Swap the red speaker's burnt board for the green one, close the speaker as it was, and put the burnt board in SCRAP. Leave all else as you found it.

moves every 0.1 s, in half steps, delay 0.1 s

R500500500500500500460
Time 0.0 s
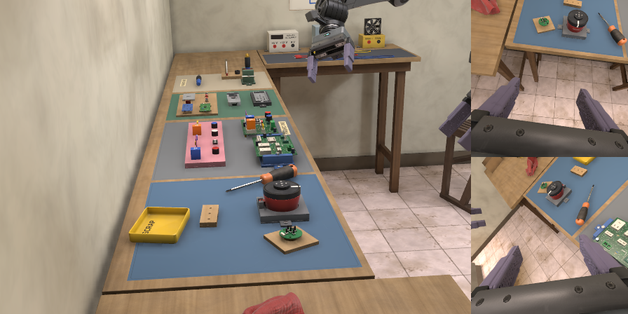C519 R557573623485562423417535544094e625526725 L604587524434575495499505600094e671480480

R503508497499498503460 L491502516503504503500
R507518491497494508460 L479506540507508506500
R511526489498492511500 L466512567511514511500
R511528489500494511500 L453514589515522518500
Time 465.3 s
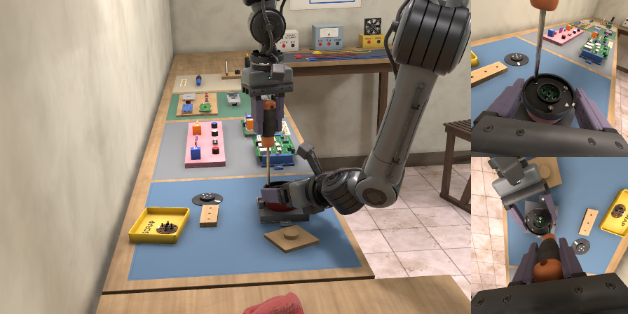C519 R513585541499600501401500485033e511476602 L520619543451531581586500551081e569527461

R500506500500620500500
R500506500500620500500e509532512
R500506500498620501500
R501506502498622501500
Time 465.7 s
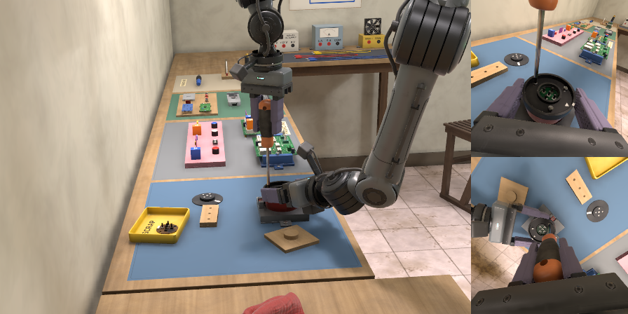C519 R513585541500600502426499567033e512483606 L520619543451531582586500551081e569527461

R500506500500622500500
R500506500500620500500e511530513
R501506502500620500500e506514509
R501506502498620501500e504510509
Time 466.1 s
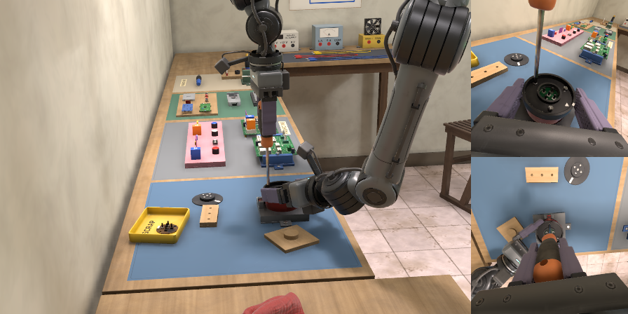C519 R513585541501600501518499598033e514488608 L520619543451531582586500551081e569527461

R501506502500620500500e500504506
R500506500500620500500e502506506
R500506500500620500500e503508503
R503506501500622500500e506512509
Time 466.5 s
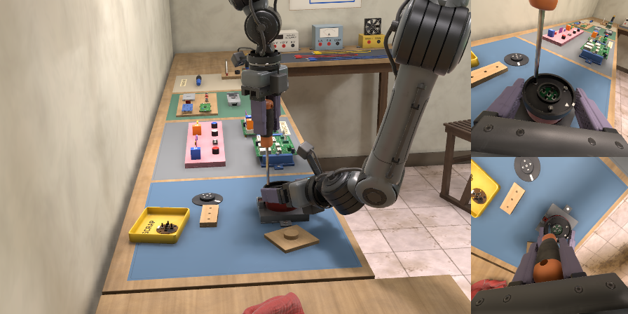C519 R512585542501600501582499558033e514489609 L520619543451531582586500551081e569527461

R503506501498622501500e504510509
R503506501498620501500e504510509
R500506500500620500500e504508505
R502506499500622500500e505510507
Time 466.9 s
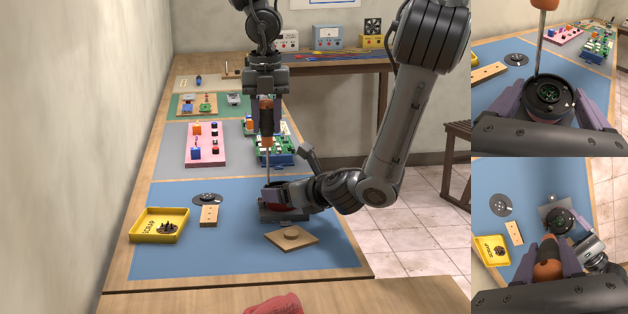C519 R513585542501600500592499461033e515491610 L520619543451531582586500551081e569527461

R502506499498612501500e501504504
R503506501498570501500
Re499498503
R500506500500506500500
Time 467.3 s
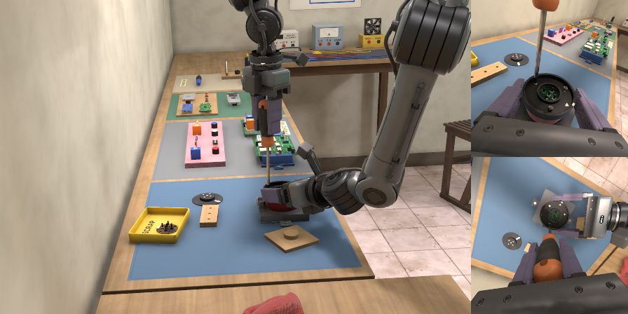C519 R513585542500600500560500420033e515491611 L520619543451531582586500551081e569527461

hold
hold
R502496499
R502490499498494501500e489478500
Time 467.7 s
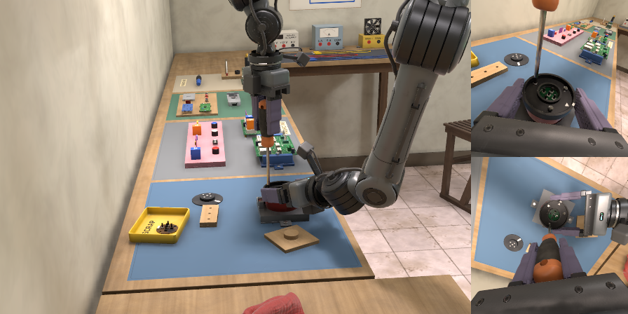C519 R513585542500600500560500420033e515491610 L520619543451531582586500551081e569527461

R500488500498452501500e482458492
R498492501500406500500e484454487
R498498501501386497500e488460485
R498500501500382500500
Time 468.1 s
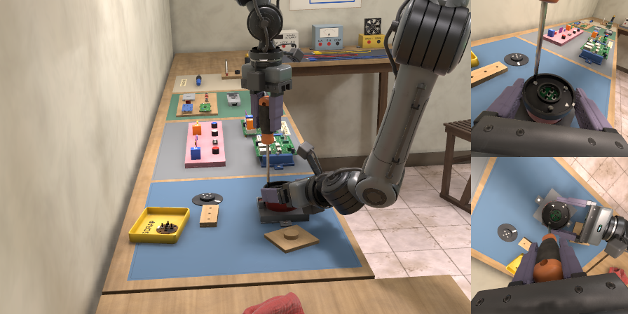C519 R513584542501600500594499466033e512482608 L520619543451531582586500551081e569527461

R500500500500382500500
R500498500500382500500
R499498498500382500500
R499500498500382500500
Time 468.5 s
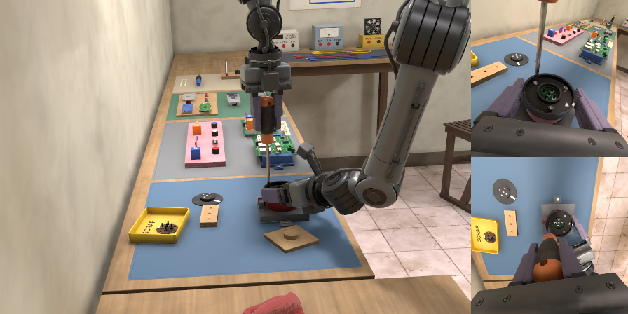C519 R513583542501600500591499542033e510475604 L520619543451531582586500551081e569527461

R500500500500382500500
R500500500500382500500e497458471
R500500500500382500500
R500498500499382498500e500474478
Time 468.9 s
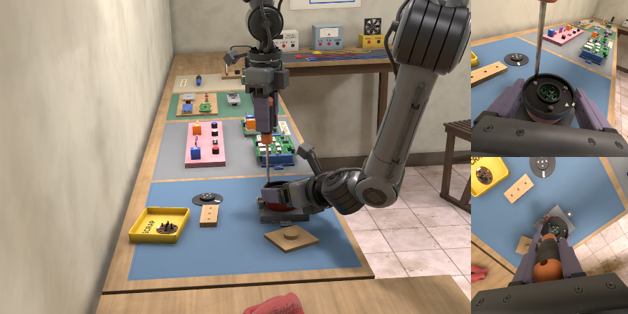C519 R513584542500600501513499599033e510466598 L520619543451531582586500551081e569527461

R502498499499382498500e500492496
R500500500500384500500e500500496
R502500499500384500500e500502500
R500498500500382500500e500502504
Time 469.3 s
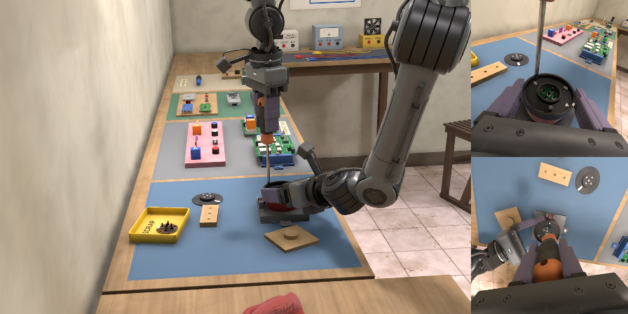C519 R513584542500600501440499580033e510465597 L520619543451531582586500551081e569527461

R501500502500382500500e500496500
R500500500500388500500e500496500
R500500500500414500500
R500500500499444498500
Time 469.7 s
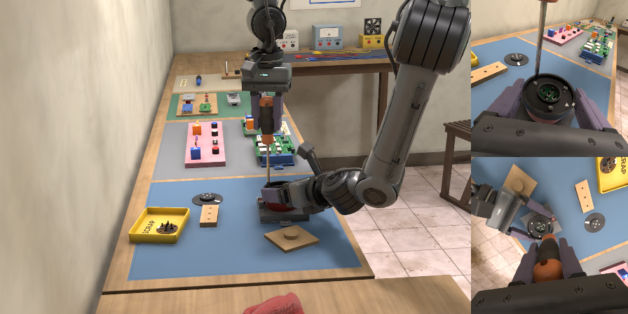C519 R513583542499600501400499508033e510465596 L520619543451531582586500551081e569527461

R500500500499458498500e500502504
R500500500500462500500e499508509
R500500500500462500500
R500498500500458500500
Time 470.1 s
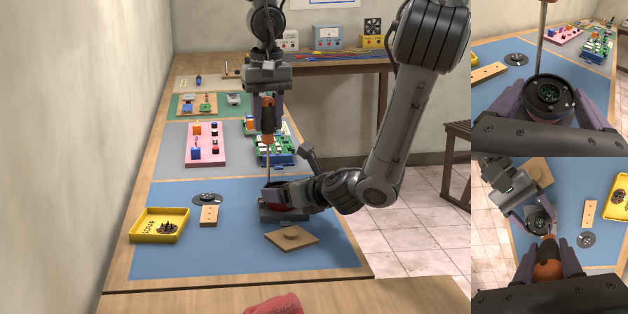C519 R513584542500600501404500471033e510464596 L520619543451531582586500551081e569527461

R500498500500432500500e500496500
R500500500500408500500e499506509
R498508501500432500500e500516511
R500516500500478500500e502528510
